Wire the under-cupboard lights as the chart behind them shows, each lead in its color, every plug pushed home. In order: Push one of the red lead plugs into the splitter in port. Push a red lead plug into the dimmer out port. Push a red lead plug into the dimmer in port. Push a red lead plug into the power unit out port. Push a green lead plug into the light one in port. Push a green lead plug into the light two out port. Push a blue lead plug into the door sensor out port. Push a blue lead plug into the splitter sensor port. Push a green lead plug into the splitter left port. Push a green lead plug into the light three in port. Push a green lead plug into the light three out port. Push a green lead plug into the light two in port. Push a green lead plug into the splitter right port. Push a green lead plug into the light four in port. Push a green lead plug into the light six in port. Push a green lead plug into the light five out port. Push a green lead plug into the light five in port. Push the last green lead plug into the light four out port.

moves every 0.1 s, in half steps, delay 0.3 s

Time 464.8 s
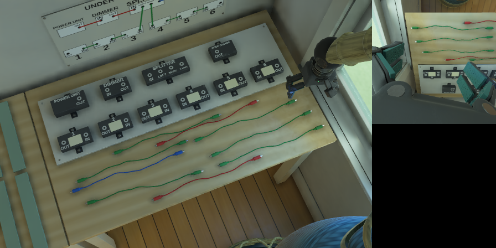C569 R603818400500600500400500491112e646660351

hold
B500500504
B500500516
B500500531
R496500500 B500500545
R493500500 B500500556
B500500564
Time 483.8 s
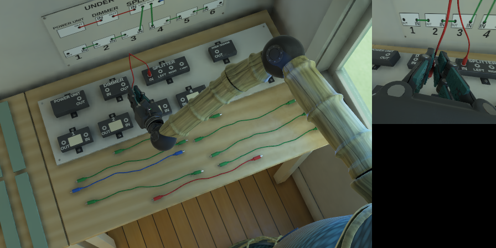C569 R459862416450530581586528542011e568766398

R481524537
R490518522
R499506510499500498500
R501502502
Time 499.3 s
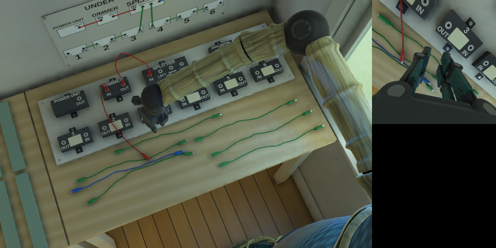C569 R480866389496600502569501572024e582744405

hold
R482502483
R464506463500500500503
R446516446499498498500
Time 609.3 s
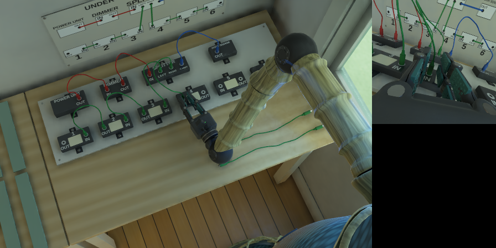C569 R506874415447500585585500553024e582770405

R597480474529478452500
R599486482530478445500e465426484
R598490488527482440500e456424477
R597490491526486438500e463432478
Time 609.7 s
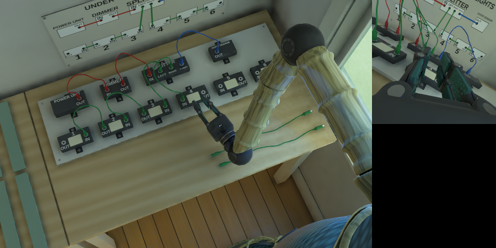C569 R519869410441501581579483558024e584761406

R603494492520490437500e465432477
R605496495514494433503e465432472
R606498497504498432500e467426468
R607500499495500433504e469422465
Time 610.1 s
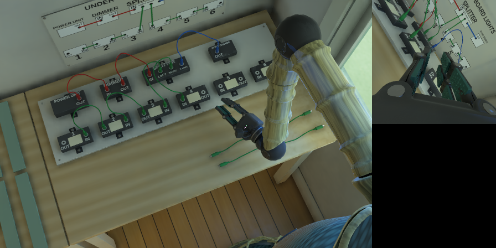C569 R544866407432516572548436560024e577745402

R609504500482500436500e476412463
R608506501472500438505e480406459
R606508502462500441500e489402458
R600508500454498446504e503406463
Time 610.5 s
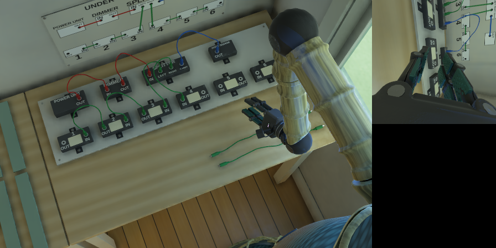C569 R565866406443542570514421559032e570730396

R594510497450496451500e512418469
R588512499448492457500e538432489
R576514499452490463500e573446512
R566514500456490470500e594458528
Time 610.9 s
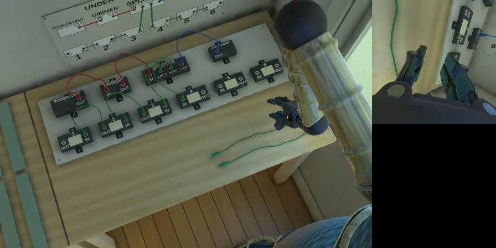C569 R590868406470582550479444580041e569710389

R559516502461490474500e616472538
R550520502466490478500e638486547
R543526502472492484500e644504549
R533528504482494490500e597518537
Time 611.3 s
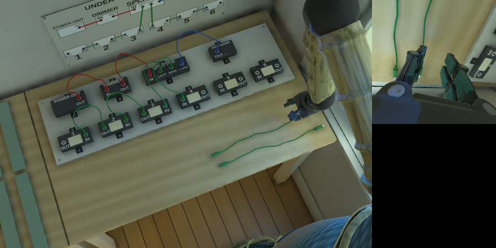C569 R606872406490598517463480591041e582699391

R520528502e537526522
R504518500e503520510
Re499508503
hold
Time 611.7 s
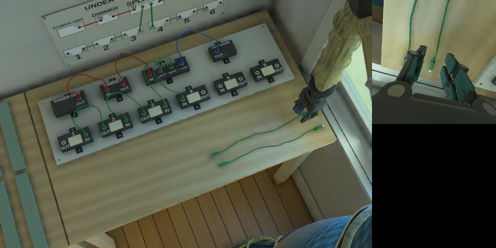C569 R615877406499600500456500590041e608700400

R502500499
R500502500500500500479
R499514505500502500500
R501528509
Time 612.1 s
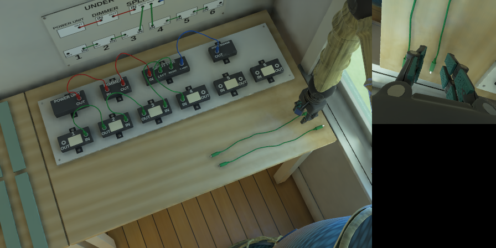C569 R615879406500600500456500590041e609702401

R502528508500502500500
R502520503
R500514500
R499512498
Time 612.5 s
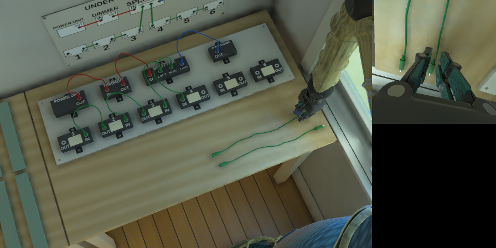C569 R615883407500600500457500590020e609705403

R499510498
R500508500500500500480
hold
R500500500
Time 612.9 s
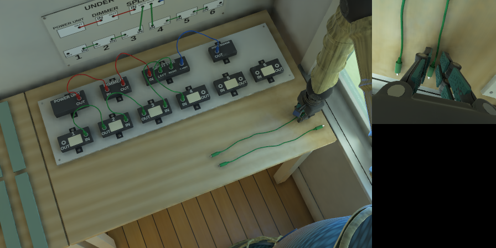C569 R615886408500600500458500591020e608709404

hold
hold
hold
hold
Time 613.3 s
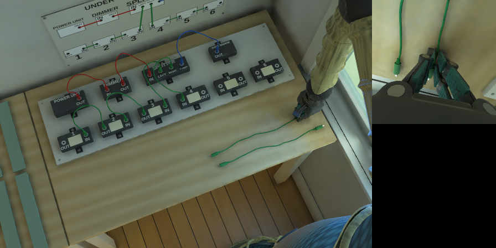C569 R615887408500600500458500591011e607711404

Re505500501
Re515500502
Re521498504
Re518500503
Re515500502
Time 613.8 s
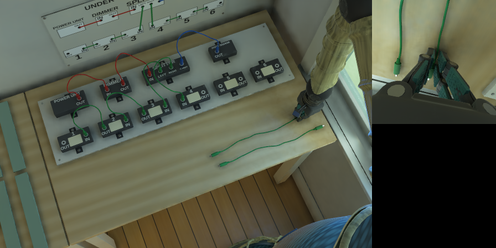C569 R615887408500600500458500591011e608710405

Re515500502
hold
Re511500503
hold
